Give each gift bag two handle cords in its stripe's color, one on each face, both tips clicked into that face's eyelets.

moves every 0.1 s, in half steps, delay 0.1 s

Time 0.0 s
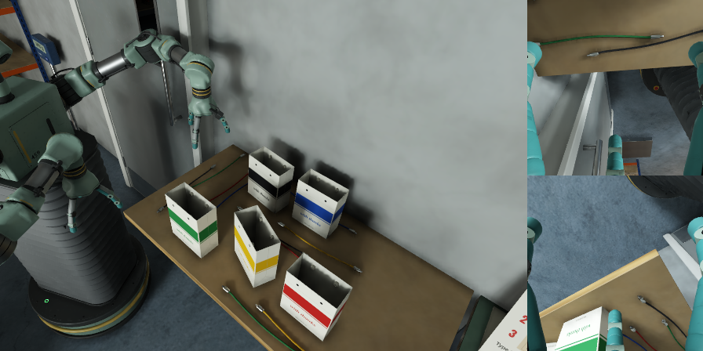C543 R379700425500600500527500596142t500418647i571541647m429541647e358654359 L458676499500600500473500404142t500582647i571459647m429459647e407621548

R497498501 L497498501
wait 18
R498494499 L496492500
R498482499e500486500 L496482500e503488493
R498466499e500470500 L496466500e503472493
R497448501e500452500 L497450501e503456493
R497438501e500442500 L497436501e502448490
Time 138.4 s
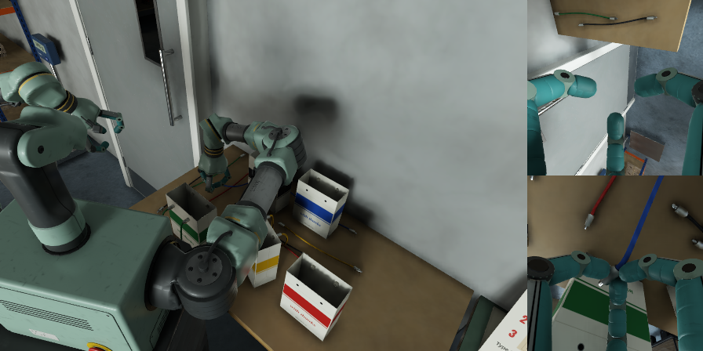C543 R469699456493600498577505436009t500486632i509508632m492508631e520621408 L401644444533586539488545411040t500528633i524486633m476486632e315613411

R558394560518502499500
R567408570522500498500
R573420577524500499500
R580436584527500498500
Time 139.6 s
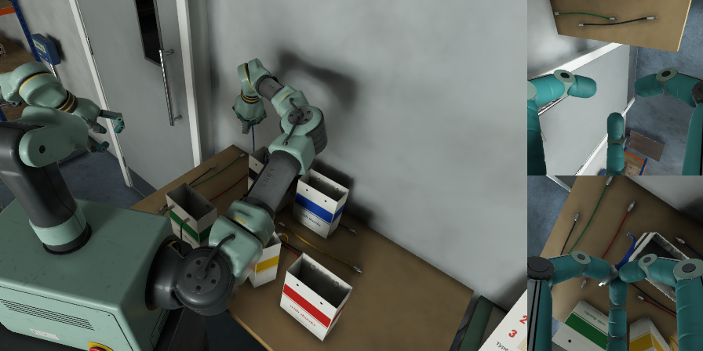C543 R495657487494592538576528442009t500486632i509508632m492508631e528603400 L401644444533586539488545411040t500528633i524486633m476486632e315613411

R455376461508498512500
R444376452504496517500
R434378443501496520500
R423378435497494525500 L503498497
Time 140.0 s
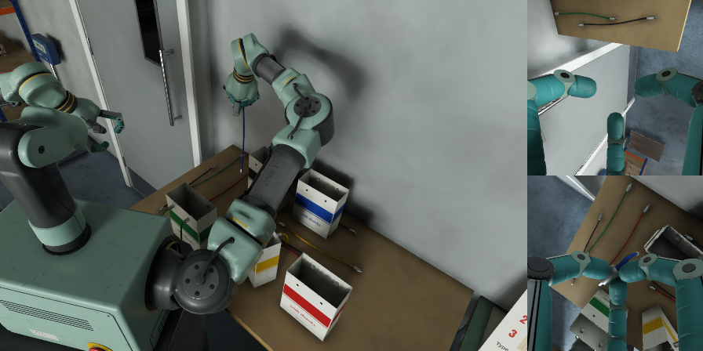C543 R487635481487590542574537444009t500486632i509508632m492508631e529592395 L401644444533586539488545411040t500528633i524486633m476486632e315613411

R412378428493494527500 L510500497502502501500
R405380421491492529500 L524506499503504503500
R401386419490492530500 L542512502504508506500
R405400421488492530500 L569520506505512509500
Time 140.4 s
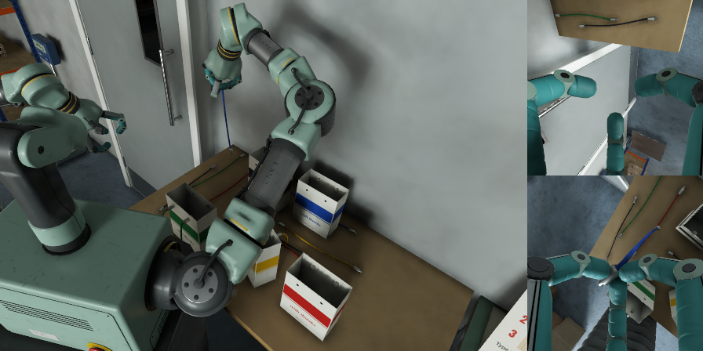C543 R471615468471588538570546445009t500486632i509508632m492508631e528583390 L403645444533586539487545412040t500528633i524486633m476486632e316613412

R412422428486492529500 L589528508507516509500
R425450435483492526500 L604534509507518509500
R434472443484492524500 L610534510508518512500
R444488452484492519500 L610534510508520512500
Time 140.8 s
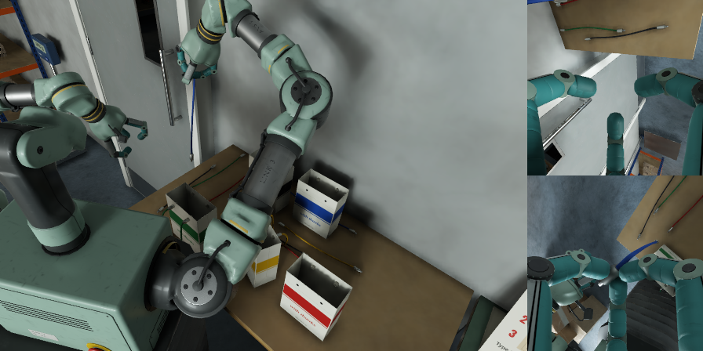C543 R455602456456585529564553444009t500486632i509508632m492508631e524578389 L418650446532586539476547415040t500528633i524486633m476486632e328612421

R454494460487494516500 L609534507508520512500
R465498469489496511500 L599532505507518509500
R473498476492496510500 L587528505507516509500
R483498483 L563518504506512507500
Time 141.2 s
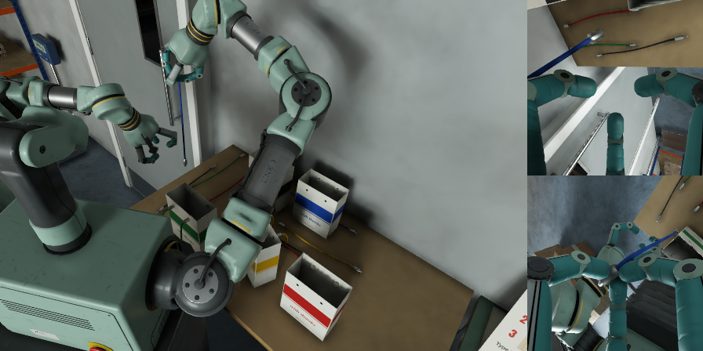C543 R447601450448582521561554442009t500486632i509508632m492508631e524580390 L436656448530587539463549421040t500528633i524486633m476486632e347611430

R491498490 L540510501505508504500
L520504499
hold
hold
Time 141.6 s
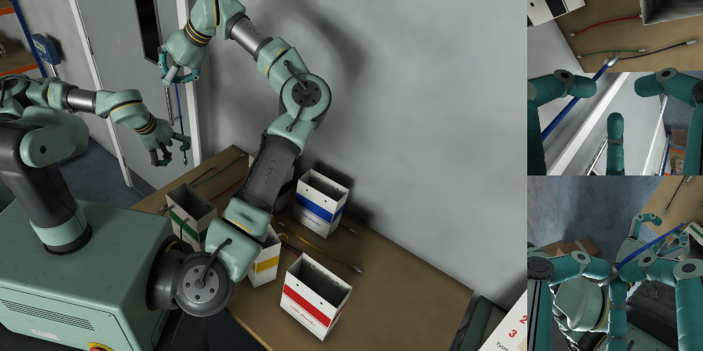C543 R446601449446582519561554442009t500486632i509508632m492508631e524580391 L443659448529587540458549424040t500528633i524486633m476486632e356611433

hold
hold
hold
hold
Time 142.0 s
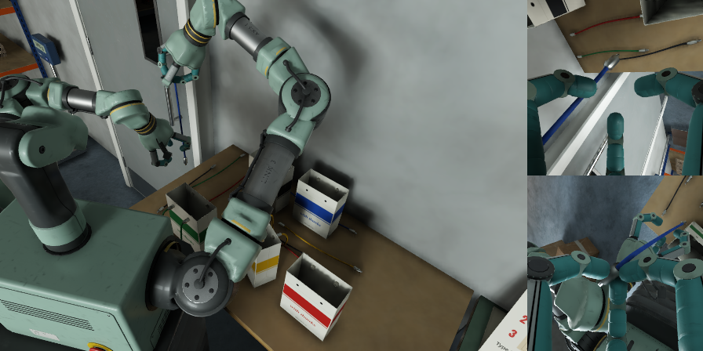C543 R446601449446582519561554442009t500486632i509508632m492508631e524580391 L443659448530587540459550424040t500528633i524486633m476486632e357611433

R500498496
hold
hold
hold
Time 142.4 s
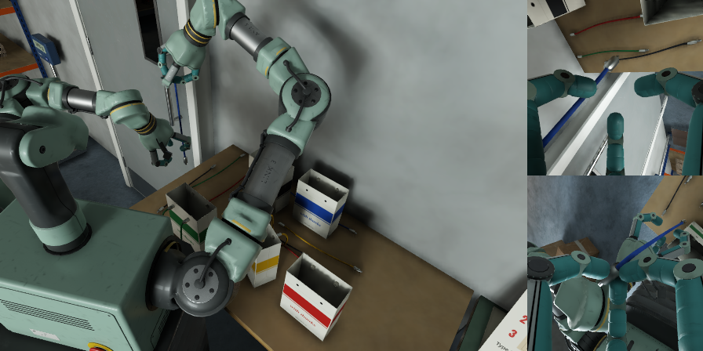C543 R446601449446582519561554442009t500486632i509508632m492508631e524580391 L443659448530587540459550424040t500528633i524486633m476486632e356611433

hold
hold
hold
hold
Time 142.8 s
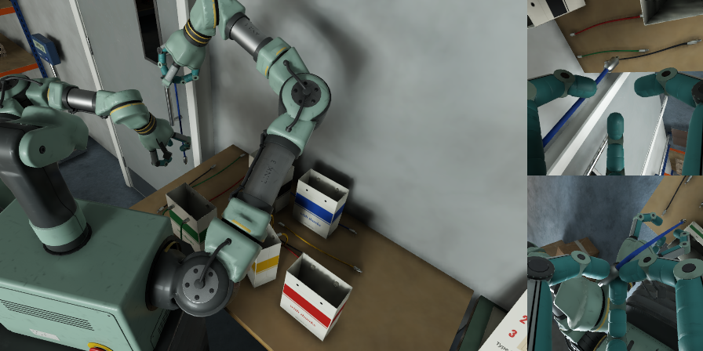C543 R446601449446582519561554442009t500486632i509508632m492508631e524580391 L443659448530587540459550424040t500528633i524486633m476486632e356611433

hold
hold
hold
hold
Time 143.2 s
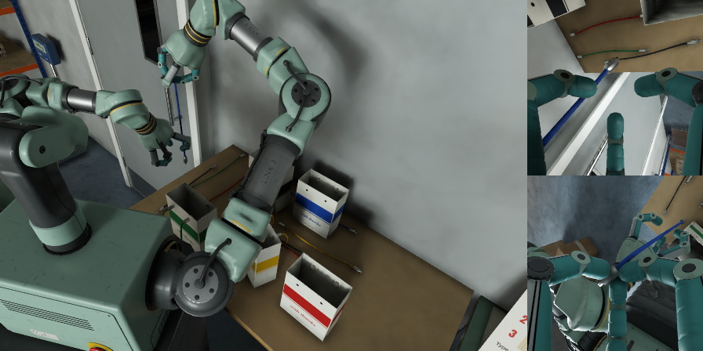C543 R446601449446582519561554442009t500486632i509508632m492508631e524580391 L443659448530587540459550424040t500528633i524486633m476486632e356611433

hold
hold
hold
hold
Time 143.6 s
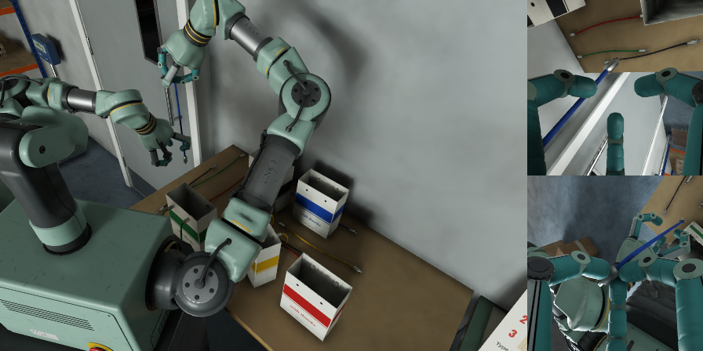C543 R446601449446582519561554442009t500486632i509508632m492508631e524580391 L443659448530587540459550424040t500528633i524486633m476486632e356611433

L503502499
L507510503499500502500t500494500i496502500m504502500
L515522506t500493500i496503500
L522532511497500503500i496503500m504502500
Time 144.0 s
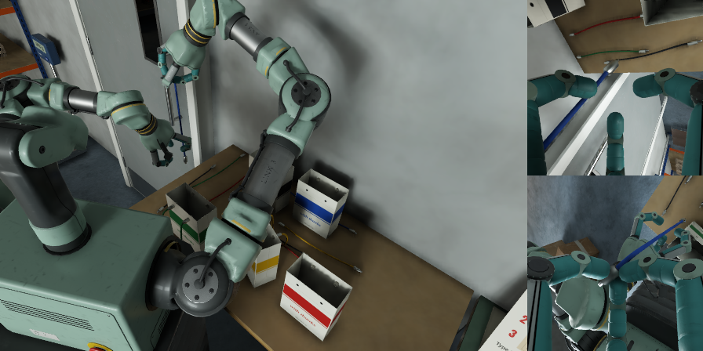C543 R446601449446582519561554442009t500486632i509508632m492508631e524580391 L444660449529587540458549424036t500525633i522487633m477487633e357611433

L525540512497500503500t500496499i496503500m504502500
L524542514497500503500i495503500m504502500
L521536513497500503500t500497500m504502500
L516526509t500497500i495503500m504502500
